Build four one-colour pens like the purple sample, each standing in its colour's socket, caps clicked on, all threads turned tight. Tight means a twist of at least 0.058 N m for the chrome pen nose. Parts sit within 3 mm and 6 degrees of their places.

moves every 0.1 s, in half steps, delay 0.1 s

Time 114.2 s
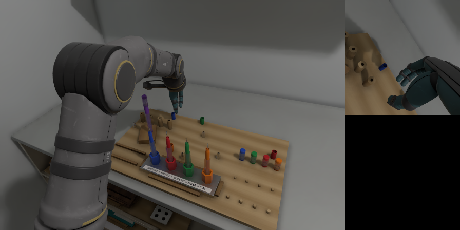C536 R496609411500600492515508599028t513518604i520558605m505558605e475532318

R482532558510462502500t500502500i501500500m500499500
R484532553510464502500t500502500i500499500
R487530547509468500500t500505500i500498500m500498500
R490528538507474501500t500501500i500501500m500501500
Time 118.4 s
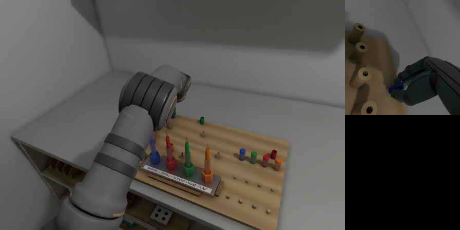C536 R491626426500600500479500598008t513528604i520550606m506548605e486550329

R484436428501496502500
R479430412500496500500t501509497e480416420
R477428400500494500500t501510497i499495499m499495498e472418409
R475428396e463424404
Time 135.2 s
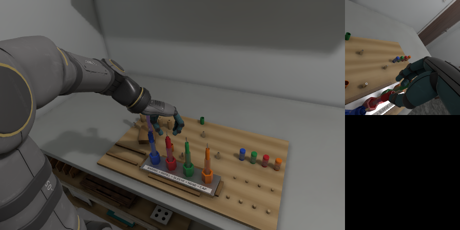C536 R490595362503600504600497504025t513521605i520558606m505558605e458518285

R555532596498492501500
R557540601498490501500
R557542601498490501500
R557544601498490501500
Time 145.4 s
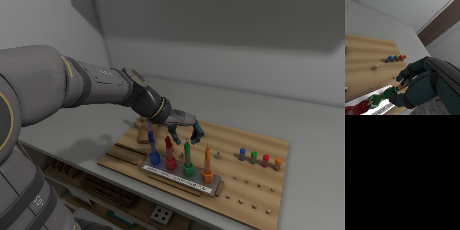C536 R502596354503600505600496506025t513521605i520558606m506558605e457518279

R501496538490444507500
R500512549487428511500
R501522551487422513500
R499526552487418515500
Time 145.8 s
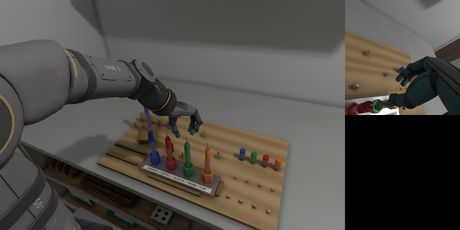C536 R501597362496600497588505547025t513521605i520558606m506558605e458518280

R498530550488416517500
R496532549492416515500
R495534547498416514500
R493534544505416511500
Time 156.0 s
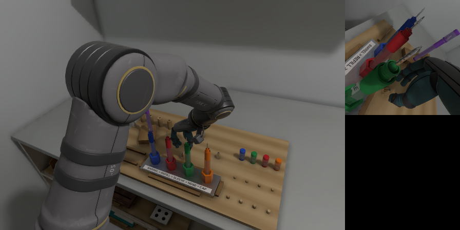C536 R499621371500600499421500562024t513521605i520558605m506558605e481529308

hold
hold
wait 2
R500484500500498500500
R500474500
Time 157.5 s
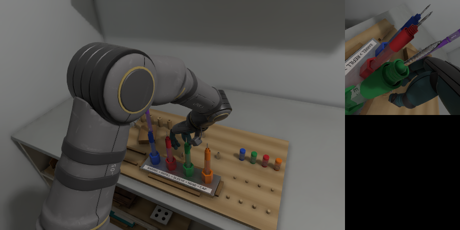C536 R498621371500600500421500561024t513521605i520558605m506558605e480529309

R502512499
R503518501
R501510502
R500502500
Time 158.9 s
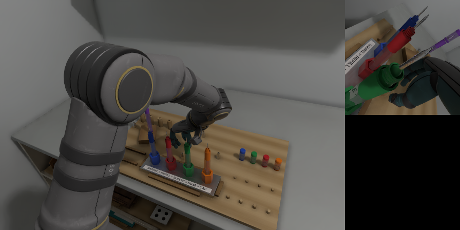C536 R498621372500600500421500562024t513521605i520558605m506558605e480529309

R502502499
hold
hold
R500486500499500498500
R500476500
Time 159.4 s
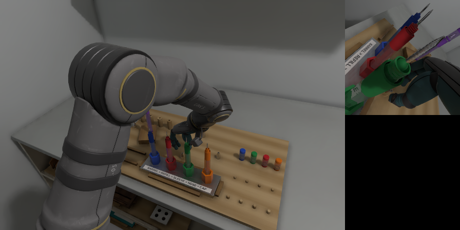C536 R498622372499600500421500562024t513521605i520558605m506558605e481529309

R500490500
R500512500
R500518500
R500510500
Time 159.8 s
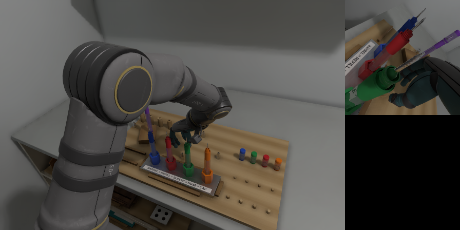C536 R498621372500600500421500562024t513521605i520558605m506558605e480529309

hold
hold
hold
R502486499502498499500
R502476499
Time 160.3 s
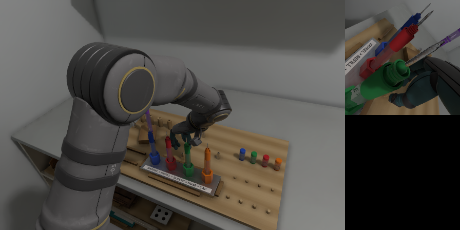C536 R498622372500600500421500562024t513521605i520558605m506558605e480529309

R502490499
R500512500
R500518500
R500510500
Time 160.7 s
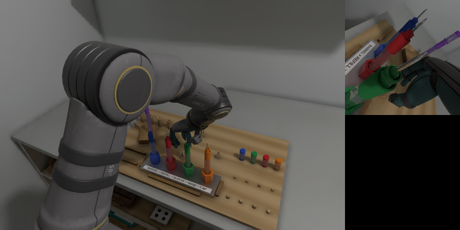C536 R498621371501600500421500561024t513521605i520558605m506558605e480529309

hold
hold
hold
R503486501
R503476501
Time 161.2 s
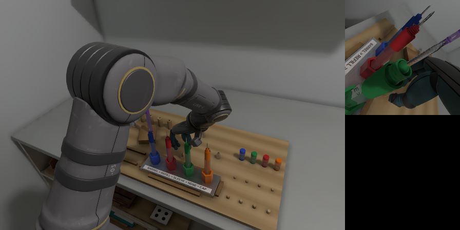C536 R498622371501600500421500561024t513521605i520558605m506558605e480529309

R502488499
R500512500498502501500
R500518500
R500510500
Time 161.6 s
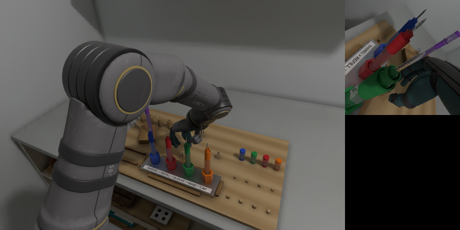C536 R498621371500600500421500561024t513521605i520558605m506558605e480529308

hold
hold
hold
R503518501501502502500
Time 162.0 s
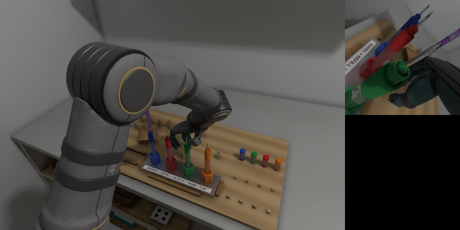C536 R498622371500600500421500562024t513521605i520558605m506558605e481529309

R503538501
R502548499
R500544500500502500500
R500528500
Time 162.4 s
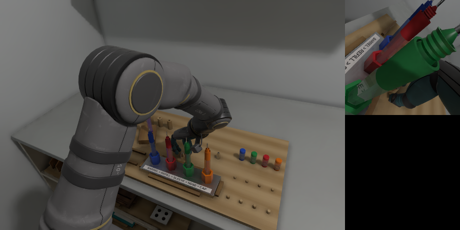C536 R498628371499600500422500562024t513521605i520558605m506558605e483531311

hold
hold
hold
Rt500504500i500497500m500498501
Rt500506500i500495500m500496501
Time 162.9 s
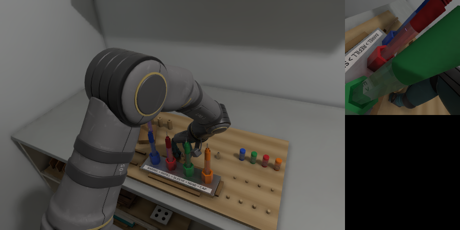C536 R498631372499600500422500563024t513521605i520557605m506558605e484533312

Rt500506500m500495500
Rt500506500i499495500m500494500
Rt500506500i499495500m500494500
Rt500506500i500495500m500494500
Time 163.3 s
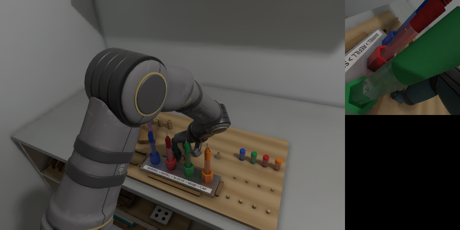C536 R498631372500600500422500563012t513527605i520552605m506552606e484533312

Rt500506500i500494500m500494500
Rt500504499i500498500m500498499
Rt500508497i499497499m499497498
Rt501513495i499496498m499496497
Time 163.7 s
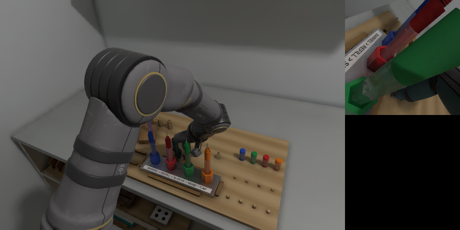C536 R498631372500600500422500563007t513529606i520549606m506549606e484533312

R502498499m499495497
R500480500t501513495i499493497m500493497
R500456500t501511496
R495426498500498500500
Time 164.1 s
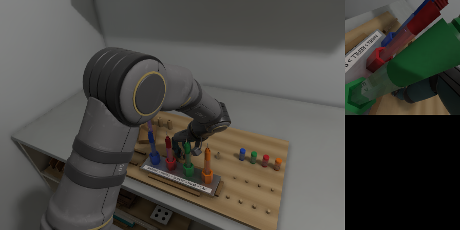C536 R498628372500600500422500563005t513531604i521548605m505550605e483531311

R489408496500494500500i498494498
R482406496500470500500
R478412496501446502500
R470420495502428504500
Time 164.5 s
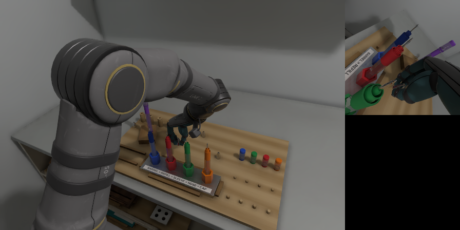C536 R495611371500600500413500549005t513531605i520549605m506549605e478527306

R464424491502422504500
R457428490499422503500
R450432489499422503500
R445440489499424503500
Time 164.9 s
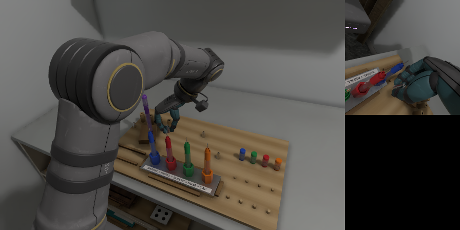C536 R487597369498600500400498500005t513531605i520549605m506549605e477527308

R443450488499428503500
R450470489499442503500
R462490492499456503500
R480502496499476503500
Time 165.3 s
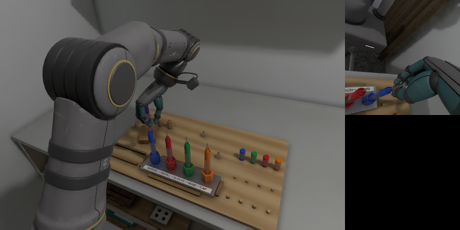C536 R478590367497600499408497461005t513531605i520549605m506549605e474527310

hold
R500500500500498500500
hold
hold
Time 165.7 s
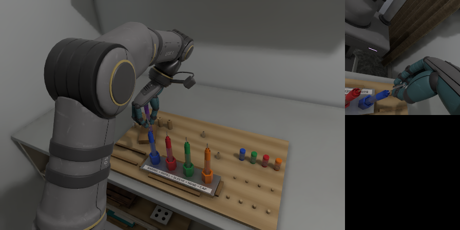C536 R477591367496600499410496457005t513531605i520549605m506549605e474528310

Re490498503
Re481498507
Re474498511
Re472500512
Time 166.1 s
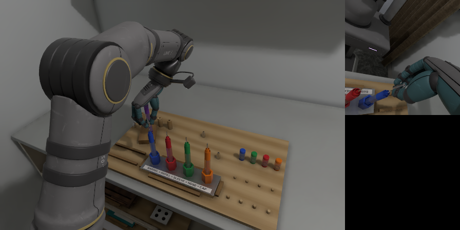C536 R477591367496600499410496457005t513531605i520549605m506549605e473528311

Re470500513
Re470502513
Re469504513
Re468506516
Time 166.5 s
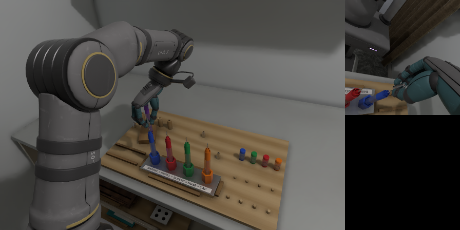C536 R477590367496600499410496457005t513531605i520549605m506549605e467528313

R502502499e471506514
R502512499
R503520501
R503526501
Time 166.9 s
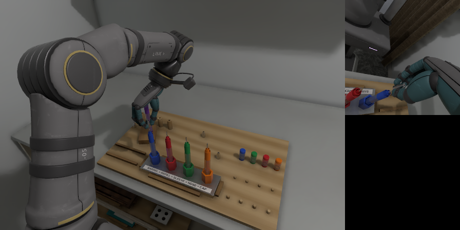C536 R477592367496600499410496457005t513531605i520549605m506549605e462529316

R502526499
R502524499
R502520499502514499500
R502512499502554499500
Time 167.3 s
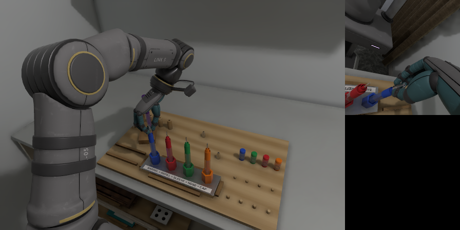C536 R477597367496600499410496457005t513531605i520549605m506549605e462529317

R501504497500596500500
R501502497501620502500
R501502497501626502500
R501502497500626500500
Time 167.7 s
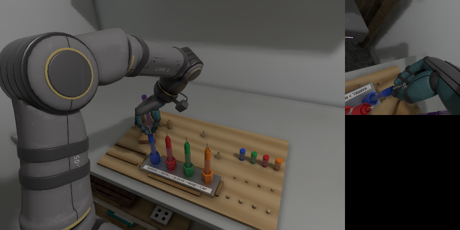C536 R477598367497600502401497516005t513531605i520548605m506549605e463524308

R499502498500626500500
R499502498500626500500
R499502498501624502500
R499502498500616500500
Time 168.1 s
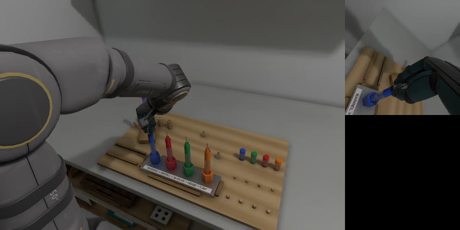C536 R476598366499600503444497583005t513531604i520548605m506549605e462519285

R498502501502606499500
R499500503502598499500
R499500503502592499500
R499500503502588499500
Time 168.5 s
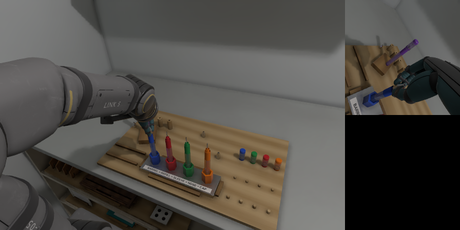C536 R476598366501600503517497599005t513531604i520548605m506549606e454519270

R499500503500590500500
R500502504500594500500
R500502504500600500500
R502502504502610499500e434518564
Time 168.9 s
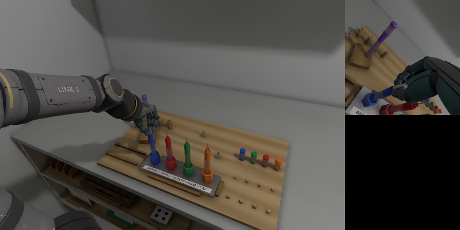C536 R476598367504600501570496572005t513531604i520548605m506549606e439521276

R502502504503620501500e443520582
R502500504503624501500
R502500504501626502500
R501502502500626500500
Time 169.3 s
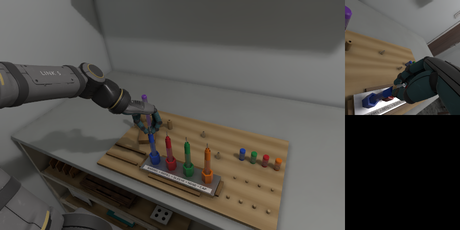C536 R476597367504600500599496511005t513531605i520548605m506549606e431524287

R501504502498626501500
R503504501499624503500
R505504502501624502500e514564614
R504502500501626502500
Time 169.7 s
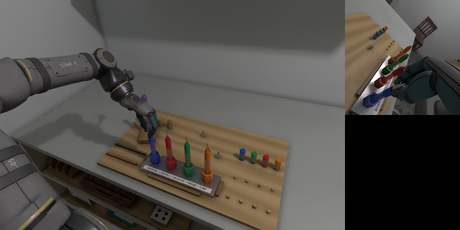C536 R476598367503600497576496435005t513531604i520548605m506549606e423536310

R506502499501626502500e553546588
R506502499501626502500
R506502499501612502500t503512496e572506545
R504500498501570502500
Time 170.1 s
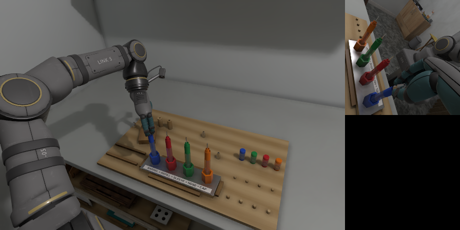C536 R476598367501600496504496400005t513531604i520548605m506549605e431546327

R502500499501530502500
R502500499
hold
hold
